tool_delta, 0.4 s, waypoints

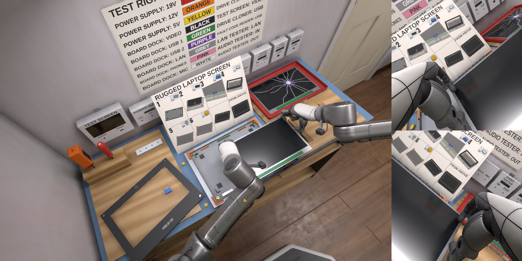R 325 855 537, -15 99 5, -63 -14 76, 27, tips 15 21 122, 17 81 123, 6 47 80, -11 43 72. L 59 853 398, 4 99 16, 26 14 -95, 27, tips 15 -21 122, 17 -81 124, 7 -47 80, -11 -44 71. Base. Camera 1726, -9 85 53, 99 10 0

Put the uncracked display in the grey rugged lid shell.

R577554513499500501485t501506498i500499500m500500500r500500500 L417480495500501499485t501493498i500500500m500500500r500500500 B500500500
